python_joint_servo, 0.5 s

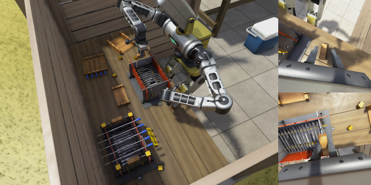R joints 117 33 -94 124 -66 87 90, 307 -81 197, 1 -1 -100, -2 -100 1, 21. L joints 85 75 -98 124 -70 97 60, 237 284 63, -52 -10 -85, -19 98 0, 42. Torso joints 326. Base. Camera 688 748 1096, -22 -51 -83, -90 44 -4
right.servo_j([2.040, 0.576, -1.648, 2.162, -1.151, 1.512, 1.577])
right.gripper.move(0.021)
left.servo_j([1.492, 1.314, -1.702, 2.156, -1.225, 1.697, 1.042])
left.gripper.move(0.042)
torso.move(0.326)
base.move(0.000, 0.000, 0.000)

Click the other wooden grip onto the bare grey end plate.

right.servo_j([2.030, 0.560, -1.656, 2.176, -1.167, 1.484, 1.630])
right.gripper.move(0.000)
left.servo_j([1.484, 1.312, -1.706, 2.155, -1.234, 1.688, 1.041])
